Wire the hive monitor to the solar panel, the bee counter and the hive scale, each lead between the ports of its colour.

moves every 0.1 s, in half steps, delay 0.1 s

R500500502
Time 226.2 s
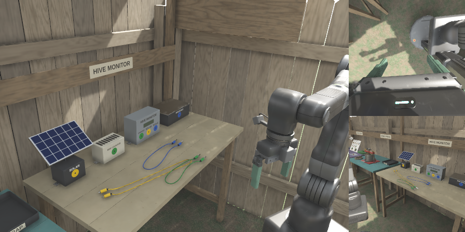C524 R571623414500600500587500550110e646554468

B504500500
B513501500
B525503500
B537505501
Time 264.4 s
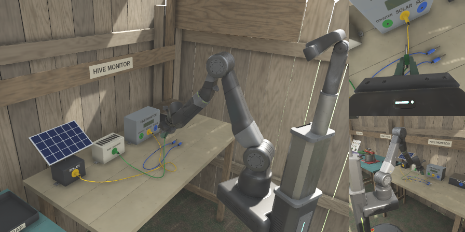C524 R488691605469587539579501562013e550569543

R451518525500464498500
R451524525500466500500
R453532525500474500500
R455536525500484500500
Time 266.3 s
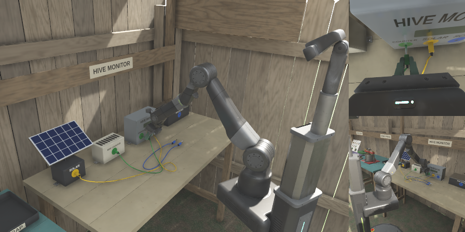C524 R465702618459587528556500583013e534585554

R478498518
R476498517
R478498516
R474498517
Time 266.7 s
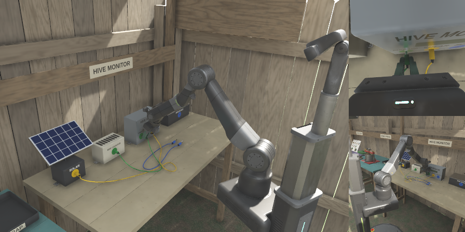C524 R461702620460587527556500583013e532587556

R480498514
hold
R489498507504498504500
hold
hold
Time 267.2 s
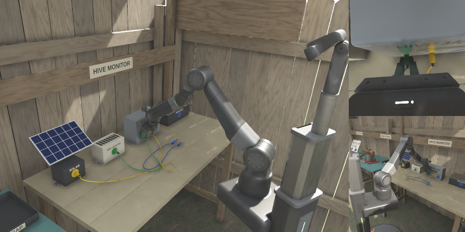C524 R459702621460587527556500583013e531589557

R498498502
R504498498
R504498496
hold
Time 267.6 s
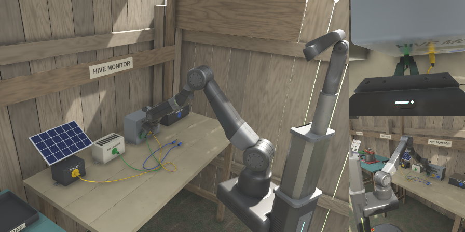C524 R459702621459587528556500583013e532588556

hold
R504496498500500500521
hold
hold
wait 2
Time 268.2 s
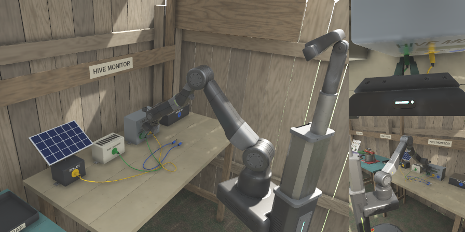C524 R460702621459587528556500583025e532588556

R502498498
hold
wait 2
R511482493
R521464488500504500500
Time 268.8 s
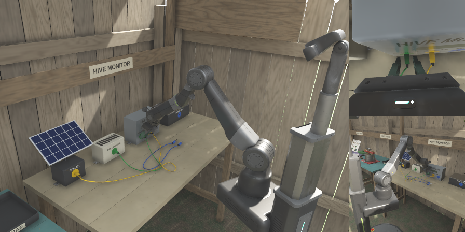C524 R460701621459587528556500583034e533587556

R530450485500520502500
R536446486500538500500
R544450489500552500500
R551460496500560500500
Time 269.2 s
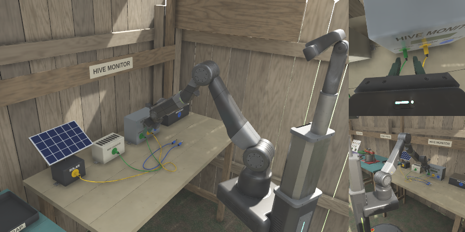C524 R465692618463587534568500574034e537581551

R562476501500564500500
R572490506500568500500
R575504512500572500500
R577518515500574500500
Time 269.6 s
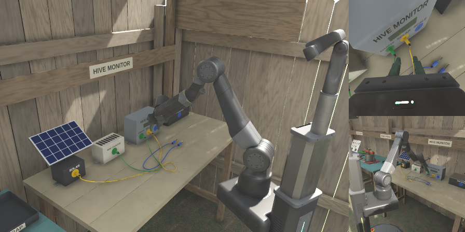C524 R480687619486587548596500528034e541576547

R575530514500576500500
R573534512500574500500
R567534512502566500500
R561534511502556500500
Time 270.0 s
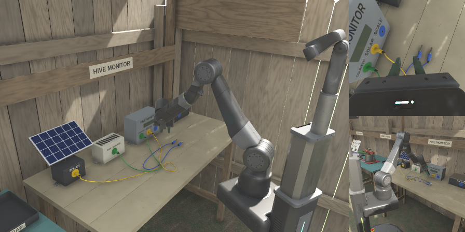C524 R494693622511587548598500478034e539579550

R547530507500536500500
R532522504500514500500
R518512502500504500500
hold
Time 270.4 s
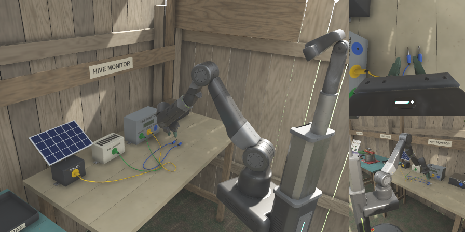C524 R504699624524586544588500452034e536583554

hold
hold
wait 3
R502512498500498502500
R502526498
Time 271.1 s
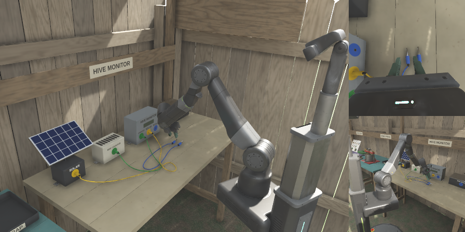C524 R505700624525586544587500451034e536583555

R504540498500498500500
R504546498500496500500
R504536500
R502520500
